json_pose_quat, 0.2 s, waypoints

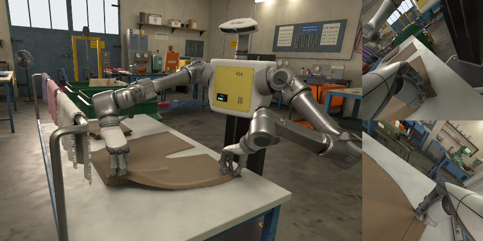R 793 -8 866, 0 0 -100, 35 94 0, 0, tips 17 41 134, 25 55 136, 8 54 135, -11 51 132. L 449 216 815, -1 -5 -100, 30 95 -5, 5, tips 18 -43 132, 24 -64 134, 6 -66 134, -11 -64 132. Base. Camera 1208 585 1236, -74 -62 -26, -65 76 4
{"right": {"position": [0.793, -0.008, 0.866], "rotation": [0.002, -0.177, -0.984, 0.002], "gripper": 0.000, "thumb": [0.017, 0.041, 0.134], "index": [0.025, 0.055, 0.136], "middle": [0.008, 0.054, 0.135], "ring": [-0.011, 0.051, 0.132]}, "left": {"position": [0.449, 0.216, 0.815], "rotation": [0.003, -0.151, -0.988, 0.025], "gripper": 0.005, "thumb": [0.018, -0.043, 0.132], "index": [0.024, -0.064, 0.134], "middle": [0.006, -0.066, 0.134], "ring": [-0.011, -0.064, 0.132]}, "base": [0.000, 0.000, 0.000]}

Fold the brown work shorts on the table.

{"right": {"position": [0.793, -0.007, 0.865], "rotation": [0.001, -0.177, -0.984, 0.001], "thumb": [0.022, 0.080, 0.114], "index": [0.019, 0.031, 0.124], "middle": [0.005, 0.042, 0.130], "ring": [-0.011, 0.052, 0.132]}, "left": {"position": [0.448, 0.215, 0.812], "rotation": [0.004, -0.151, -0.988, 0.021], "gripper": 0.000, "thumb": [0.019, -0.056, 0.127], "index": [0.024, -0.057, 0.132], "middle": [0.006, -0.062, 0.133]}}
